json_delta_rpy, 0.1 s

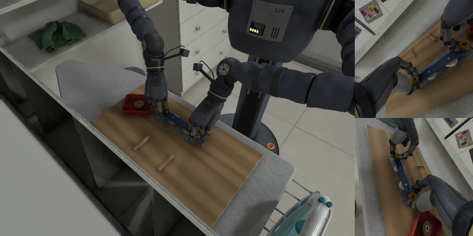R 442 -218 934, -1 0 -100, 83 56 -1, 18, tips 15 31 124, 24 63 125, 6 65 125, -10 40 57, -21 40 52. L 472 -58 934, 0 0 -100, -98 22 0, 18, tips 17 -30 124, 24 -62 125, 6 -63 125, -10 -40 59, -21 -40 54. Base. Camera 859 129 1536, -52 -36 -78, -52 85 -5

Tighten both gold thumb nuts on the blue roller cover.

{"right": {"position": {"x": -0.1, "y": 0.4, "z": -0.1}, "rotation": {"roll": 0.0, "pitch": -0.1, "yaw": -8.9}, "grip": 0.03}, "left": {"position": {"x": -0.4, "y": 0.2, "z": 0.0}, "rotation": {"roll": 0.1, "pitch": 0.2, "yaw": -9.0}, "grip": 0.03}}
